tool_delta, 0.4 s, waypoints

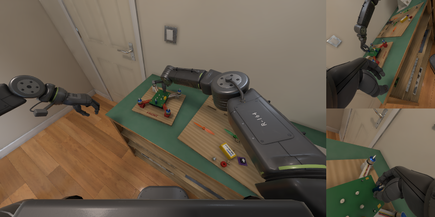R 10 481 568, 0 100 0, -8 0 100, 12, tips 13 28 105, 21 53 105, 5 51 105, -9 36 47, -18 35 43. L -321 388 299, 1 100 0, -86 0 -50, 21, tips 12 -22 104, 20 -56 105, 5 -56 105, -8 -34 55, -18 -33 50. Base. Head 0 50. Camera 560, 0 77 64, 100 0 0

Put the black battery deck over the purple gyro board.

R500500500500500500511t500494500i499504501m500505500r500498504l500498503 L500500500500500500501t500500500i500499500m500500500r500500500l501501499 B500500500
